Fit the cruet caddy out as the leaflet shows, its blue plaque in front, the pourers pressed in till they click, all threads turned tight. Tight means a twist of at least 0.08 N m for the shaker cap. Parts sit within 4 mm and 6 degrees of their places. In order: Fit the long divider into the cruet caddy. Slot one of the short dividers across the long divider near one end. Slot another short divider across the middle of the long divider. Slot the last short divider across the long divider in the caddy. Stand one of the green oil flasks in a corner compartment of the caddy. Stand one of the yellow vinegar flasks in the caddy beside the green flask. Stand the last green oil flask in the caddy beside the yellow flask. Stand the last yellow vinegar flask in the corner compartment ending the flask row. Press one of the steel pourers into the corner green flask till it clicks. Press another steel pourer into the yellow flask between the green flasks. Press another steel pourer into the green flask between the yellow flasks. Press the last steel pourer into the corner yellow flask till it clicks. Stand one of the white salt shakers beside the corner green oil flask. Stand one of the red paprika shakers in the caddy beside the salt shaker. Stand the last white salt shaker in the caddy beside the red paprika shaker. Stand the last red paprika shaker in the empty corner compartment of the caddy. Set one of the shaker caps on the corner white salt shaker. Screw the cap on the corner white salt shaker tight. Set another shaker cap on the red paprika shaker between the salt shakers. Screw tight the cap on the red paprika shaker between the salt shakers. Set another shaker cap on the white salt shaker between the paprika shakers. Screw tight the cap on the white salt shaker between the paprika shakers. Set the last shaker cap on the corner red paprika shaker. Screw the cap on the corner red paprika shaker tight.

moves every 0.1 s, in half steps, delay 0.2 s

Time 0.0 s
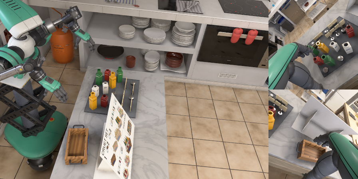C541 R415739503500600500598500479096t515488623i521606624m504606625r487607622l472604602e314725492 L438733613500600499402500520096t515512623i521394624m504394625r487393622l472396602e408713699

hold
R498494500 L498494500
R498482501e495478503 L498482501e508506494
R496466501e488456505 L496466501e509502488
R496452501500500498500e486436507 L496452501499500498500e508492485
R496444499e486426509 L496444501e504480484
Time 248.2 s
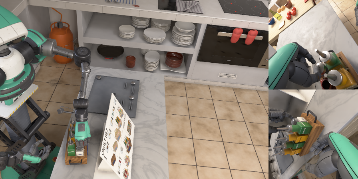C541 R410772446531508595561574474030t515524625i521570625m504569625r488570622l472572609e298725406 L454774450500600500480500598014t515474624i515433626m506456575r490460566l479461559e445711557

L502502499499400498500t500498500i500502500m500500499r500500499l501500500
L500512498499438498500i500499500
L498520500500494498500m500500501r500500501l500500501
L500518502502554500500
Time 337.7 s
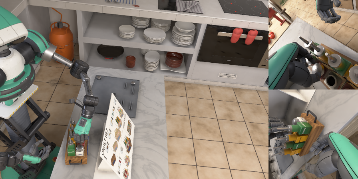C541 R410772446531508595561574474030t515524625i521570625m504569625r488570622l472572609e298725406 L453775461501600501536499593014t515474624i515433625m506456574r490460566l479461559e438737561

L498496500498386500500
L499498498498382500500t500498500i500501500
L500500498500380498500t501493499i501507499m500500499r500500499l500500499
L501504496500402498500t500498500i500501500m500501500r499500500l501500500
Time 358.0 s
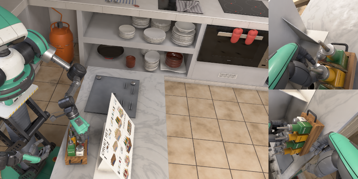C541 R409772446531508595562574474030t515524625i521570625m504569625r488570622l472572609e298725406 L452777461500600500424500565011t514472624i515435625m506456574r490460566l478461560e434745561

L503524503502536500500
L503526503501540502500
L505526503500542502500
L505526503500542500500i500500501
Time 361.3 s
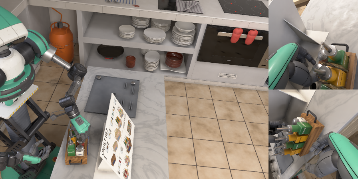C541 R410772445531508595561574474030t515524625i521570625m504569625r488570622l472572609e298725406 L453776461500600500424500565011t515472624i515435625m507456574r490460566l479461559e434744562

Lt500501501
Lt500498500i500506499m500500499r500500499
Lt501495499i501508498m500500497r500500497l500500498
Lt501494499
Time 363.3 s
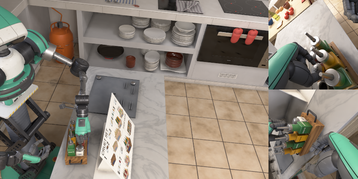C541 R409772446531508595562574474030t515524625i521570625m504569625r488570622l472572609e298725406 L453778461500600500493500600010t523471623i515436625m507456567r490458560l479459554e438738567

L505526503502516500500
L505526503502516500500
L506526501502516500500
L506526501502516500500
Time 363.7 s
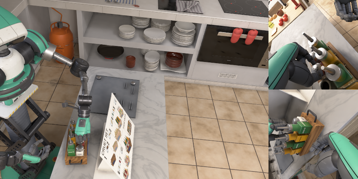C541 R409772446531508595562574474030t515524625i521570625m504569625r488570622l472572609e298725406 L452778461500600500504500600010t524471623i515436625m507456567r490458560l479459554e438738566

L505524503500516500500
L505524503500516500500
L505526503502514500500
L504502499500498500500
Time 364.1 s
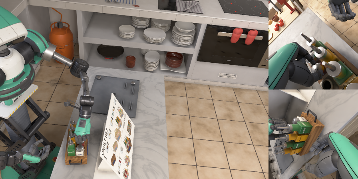C541 R409772446531508595562574474030t515524625i521570625m504569625r488570622l472572609e298725406 L452778461500600500514501599010t525471623i515436625m507456567r490458560l479459554e438738565

hold
hold
Lt494495499i501505499l500500501
Lt494493499i501506499l500501500
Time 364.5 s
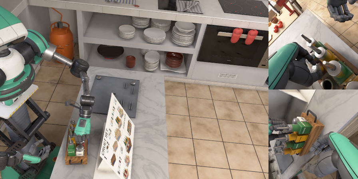C541 R410772446531508595562574474030t515524625i521570625m504569625r488570622l472572609e298725406 L452777461500600499515501599009t522471624i515438624m507456567r490458560l479459554e438738565

L504506499t494493498i501507498m500500499r500500499l500500499
L504500499t494495499i500504499m500500501r500500501l501500500
L504492501t494500500i500498500m499500502r500500502l500500502
L504484501t494503500i500494500m499499504r500500504l501503504
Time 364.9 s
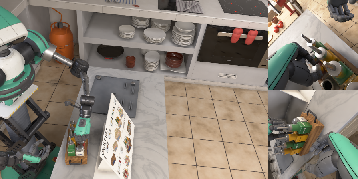C541 R410772446531508595562574474030t515524625i521570625m504569625r488570622l472572609e298725406 L452777461500600499515501599008t522471624i516438625m507456567r490458559l478460554e438738565

L504480501t495504501i500493501m499499504r500500504l501502503
L500484500i499495501m500499503r500500502l501501503
Lt499502500m500500502r500500502
hold
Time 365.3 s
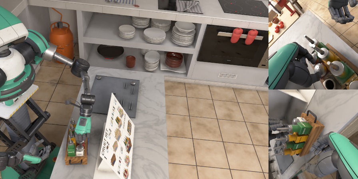C541 R410772446531508595561574474030t515524625i521570625m504569625r488570622l472572609e298725406 L453774461500600499515501599015t516474625i516432625m506455571r490459564l479462557e438737565

Lm500501501l500499501
Li500501500m500501501r500501501
L501486504
L501454513m500500501r500501501
L501438537t500505500i500495500m500500501
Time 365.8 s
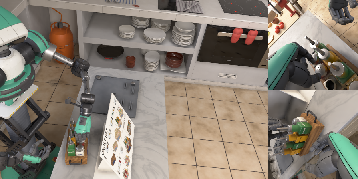C541 R410772446531508595561574474030t515524625i521570625m504569625r488570622l472572609e298725406 L453774461500600499516501599016t515475624i515431626m506456573r490459565l479461559e439736565

L503450573t500509500i500491500
L506478604502498500500
L507496617
L505508616e478496608
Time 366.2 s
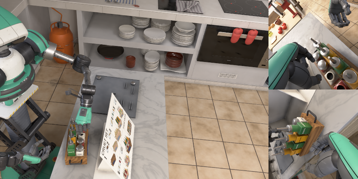C541 R410772445531508595561574474030t515524625i521569625m504569625r488570622l472572609e298725406 L453764470500600499515501599025t515481624i515425626m506456574r490460566l479461560e440734571

L505512614e470492606
L505514614501498502500e463488604
L505516616e457484603
L505516616
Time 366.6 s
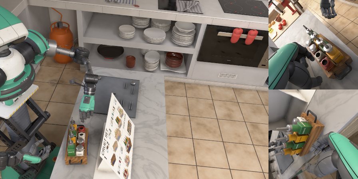C541 R410772446531508595561574474030t515524625i521570625m504569625r488570622l472572609e298725406 L455765493501600499514501599029t515483624i515423626m506456574r490460566l479461560e436733592

L505516616
L505514614
L505516614502498500500
L505514614
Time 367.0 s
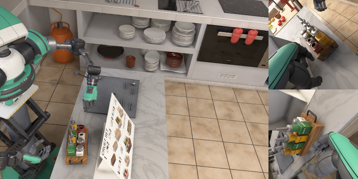C541 R410772446531508595561574474030t515524625i521570625m504569625r488570622l472572609e298725406 L456768516500600499513501599029t515483624i515423626m506456574r490460566l479461560e427729612

L505514614500498502500
L505514614
L505516614
L505514614502498500500
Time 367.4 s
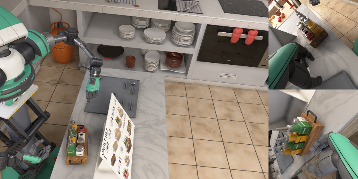C541 R410772446531508595561574474030t515524625i521570625m504569625r488570622l472572609e298725406 L457771539500600499512501599029t515483624i515423626m506456574r490460566l479461560e414719628

L505514614
L505514614
L505514614
L505514614
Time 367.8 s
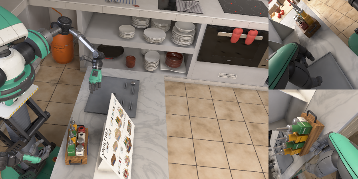C541 R410772446531508595561574474030t515524625i521570625m504569625r488570622l472572609e298725406 L459774562500600499511501599029t515483624i515423626m506456574r490460566l479461560e403706636

L506514612500498502500
L504514612
L503514614
L505516614502500500500
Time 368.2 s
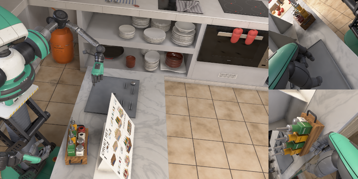C541 R410772446531508595561574474030t515524625i521570625m504569625r488570622l472572609e298725406 L460776585500600499510501600029t515483624i515423626m506456574r490460566l479461560e396696638

L506518612502498500500
L506522611
L504530610
L504542596
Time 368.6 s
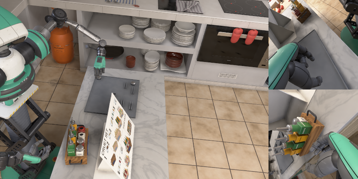C541 R410772446531508595561574474030t515524625i521570625m504569625r488570622l472572609e298725406 L461780607500600499509501600029t515483624i515423626m506456574r490460566l479461560e394694638

L503558566
L501556537502498500500
L501534515
hold
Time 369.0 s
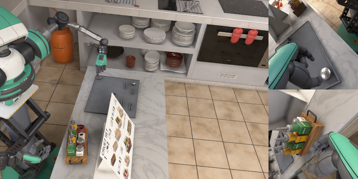C541 R410772446531508595561574474030t515524625i521570625m504569625r488570622l472572609e298725406 L462789624500600499509501600029t515483624i515423626m506456574r490460566l479461560e397699638

hold
hold
L502518500
L503538503500498500500
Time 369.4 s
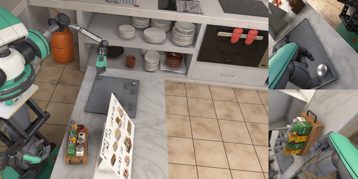C541 R410772446531508595561574474030t515524625i521570625m504569625r488570622l472572609e298725406 L462791625500600500508500600029t515483624i515423626m506456574r490460566l479461560e398701638

L501548502
L501542502
L500524500
hold
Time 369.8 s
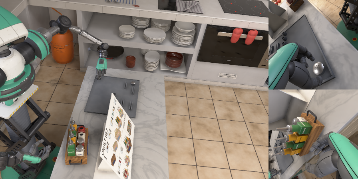C541 R410772446531508595561574474030t515524625i521570625m504569625r488570622l472572609e298725406 L462798626500600500507500600029t515483624i515423626m506456574r490460566l479461560e400705637

L498504500t500496500i500504499
Lt500494500i500506499
Li500505500
Li500504500
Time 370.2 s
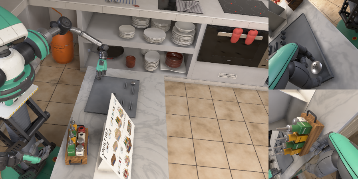C541 R410772446531508595561574474030t515524625i521570625m504569625r488570622l472572609e298725406 L462800626500600500507500600028t515484624i515425625m506456574r490460566l479461560e401706637

Li500504500
Lt500495500i500505500
Lt501499500
Li500504500
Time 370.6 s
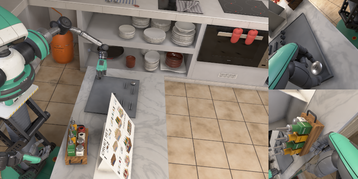C541 R410772446531508595561574474030t515524625i521570625m504569625r488570622l472572609e298725406 L462800626500600501507499600024t515482624i515430625m506456574r490460566l479461560e401706637

Lt500499500i500505500
Lt500499500i500505500
Li500505500
Lt500496499i500502499
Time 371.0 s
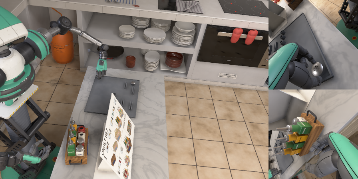C541 R410772446531508595561574474030t515524625i521570625m504569625r488570622l472572609e298725406 L462800626500600501507499600022t515483624i515435626m506456574r490460566l479461560e401706637

Lt501489499i501507498m500500498r500500498l500500499
Lt501484497i502511496m500500497r500500497l500500497
Lt501482497i502512496m500500497l501500497
Li502512496m500500497r500500497
Lm500500497r500500497l501499498
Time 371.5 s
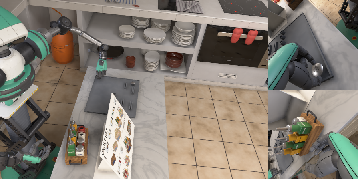C541 R410772446531508595561574474030t515524625i521570625m504569625r488570622l472572609e298725406 L462800626500600501507499600021t515483624i516437625m506456572r490460564l479461558e401706637

Lt502483497m500500497l500500498
Lm500500497r500500497l500500498
Lm500500497l500500498
L500486492498498500500m500500497r500499497l500499498
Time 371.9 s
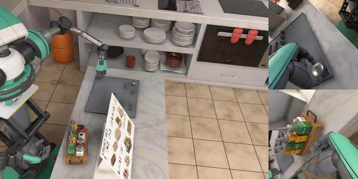C541 R410772446531508595561574474030t515524625i521570625m504569625r488570622l472572609e298725406 L462800626500600501507499600020t515482624i516438625m506456569r490460561l479460555e401706637

L499458479498494500500
L499436454500490500500t502486498i501511497m500500497l500499498
L496438423500486500500t501491499i500507498m500499498r499499498
L496452398500484500500t501493499i500506499l500499499
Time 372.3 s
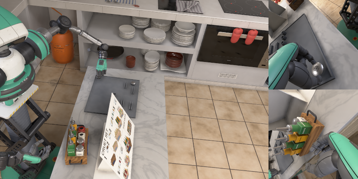C541 R410772446531508595561574474030t515524625i521570625m504569625r488570622l472572609e298725406 L462797624500600500505500600019t515481624i516437625m506456565r490459558l479460553e399704637

L494464388498482500500t500492499r499498499
L495472386498482501500t500493499m500500501r500499500
L495478386498482501500t500492499i501509498
L495480386500482500500t501491499i502510497
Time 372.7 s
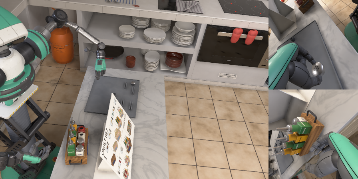C541 R410772446531508595561574474030t515524625i521570625m504569625r488570622l472572609e298725406 L461787606500600501495499600020t515481624i515436626m507455563r490458556l478458551e394694638

L495478384500482500500t501489498i502512496m500500499r500499500
L495478384498482500500t501487498i502513496
L495478384498482500500t501485497i502513496r500499499
L495480386499482498500t500487498i501512497
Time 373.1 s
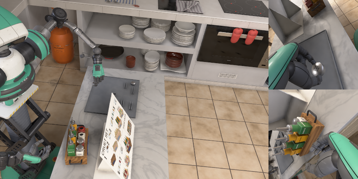C541 R410772446531508595561574474030t515524625i521570625m504569625r488570622l472572609e298725406 L460783583499600501482499598020t515481624i515436625m507455564r490458557l478458551e395692638

L495480386500482500500t500485497i502513496
L495480384500482500500i502514495
L495478384500482500500t501487498i502512496l500500499
L495478384498480500500t501486498i502513496
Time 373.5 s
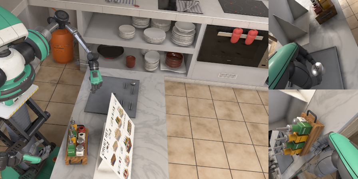C541 R410772446531508595561574474030t515524625i521570625m504569625r488570622l472572609e298725406 L459779560499600500471500596019t515480624i515436625m507455563r490457556l478458551e399697637

L497478386499480498500t501485497i502514496e551602461
L498478387499480498500t501487497i502513496e556602446
L497476384500482498500t501485497i502514496e565598427
L495478384500482500500
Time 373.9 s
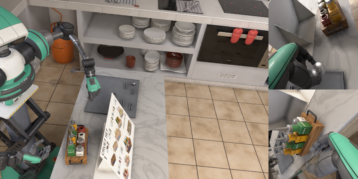C541 R410772446531508595561574474030t515524625i521570625m504569625r488570622l472572609e298725406 L457775537499600499459500591019t515480624i515436625m507455563r490457556l478458551e408717632

L495478384500482498500
L495480386500482498500t501488498i502512496
L495478384500482498500t501486498i502514496
L495480384498482500500
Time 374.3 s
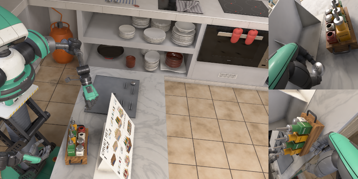C541 R410772446531508595561574474030t515524625i521570625m504569625r488570622l472572609e298725406 L457770514499600499448500586019t515480624i515436625m507455563r490457556l478458550e421735616

L495482384498482500500
L493494385500482500500
L493506385500482498500
L493524408500486498500
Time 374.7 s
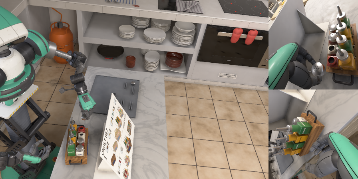C541 R410772446531508595561574474030t515524625i521570625m504569625r488570622l472572609e298725406 L456767491499600499438500578019t515480624i515436625m507455563r490457556l478458550e430744591

L497540446499490498500
L500540482
L500526500498498500500
Lt501490498i502510497
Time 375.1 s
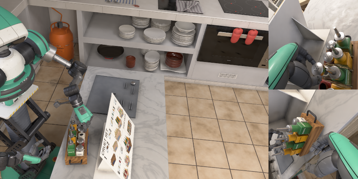C541 R410772445531508595561574474030t515524625i521570625m504569625r488570622l472572609e298725406 L454770472500600500430500572019t515480624i515436625m507455563r490457556l478458550e432747572

Lt500494499i501507498l500500501
Lm500500501r500500501l501500501
Lm500500502r500501502
L500502500l501501501
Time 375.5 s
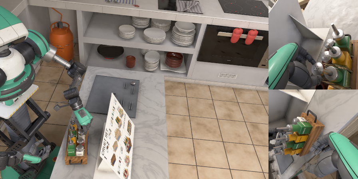C541 R410772446531508595561574474030t515524625i521570625m504569625r488570622l472572609e298725406 L454773472500600499430501571020t515481624i515436625m507455563r490457556l478458551e431749572

L500506502
L497508503
L497508503
L498508501
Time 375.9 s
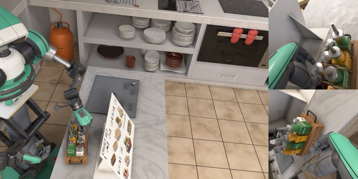C541 R410772446531508595561574474030t515524625i521570625m504569625r488570622l472572609e298725406 L454774472500600499430501571020t515481624i515436625m507456564r490458558l479459552e431749572

L498510501
L498510501
L498510501
L500508500
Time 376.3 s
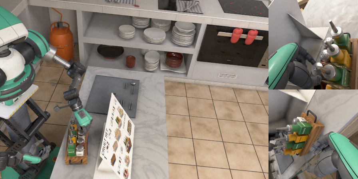C541 R410772446531508595561574474030t515524625i521570625m504569625r488570622l472572609e298725406 L454776473500600499430501571020t515481624i515436625m507456564r490458558l479459552e431750573

L500508500e501496502
L500506500
L500506500
hold
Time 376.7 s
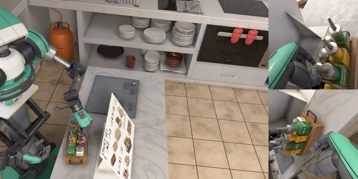C541 R410772446531508595561574474030t515524625i521570625m504569625r488570622l472572609e298725406 L454778473500600499430501571020t515481624i515436625m507456564r490458558l479459552e430750574

L500498500t500491499i501508498
L500498500t500490499r500500499l500499500
Lm500500499r500499499l500499499
hold
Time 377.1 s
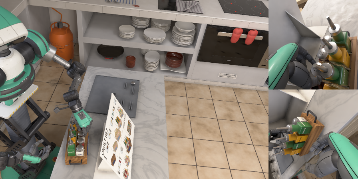C541 R410772446531508595561574474030t515524625i521570625m504569625r488570622l472572609e298725406 L454778473500600499430501571020t514481624i515436625m507456564r490458558l479459552e430750574

Lm500499499r499499499
hold
Lt501493499i501506499r500500499
Lt500498500i500502500m500501500r501500500
L500498500t500501500i500499500
Lt500501500
Lt500502500i500498500
Lt500502500i500498500
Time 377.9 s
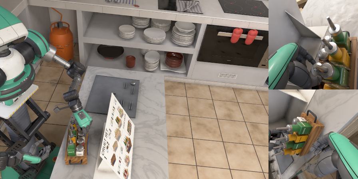C541 R410772446531508595561574474030t515524625i521570625m504569625r488570622l472572609e298725406 L454778473500600499430501571022t514482625i515435626m507456563r491457556l478458551e430750574

Lt500504500i500494500m500500502r500501502l500501501
Lt501502500i500492500m500500506r499500503
Lt501499500r499502505l500502505
Lt501496500m500500506r499501504l500501504
Lt500496500m499500505r500500503l501502504
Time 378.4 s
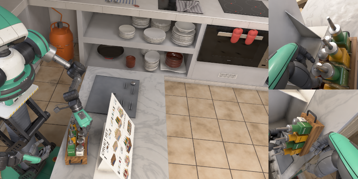C541 R410772446531508595561574474030t515524625i521570625m504569625r488570622l472572609e298725406 L454778473500600499430501571028t514486625i515428626m507456567r490457559l478459552e430749574

L499498504m499500504r500500502l501501503
L497498505t500498500m500500503r500500502
L494498507r500500502
L493496504r500500502l500500501
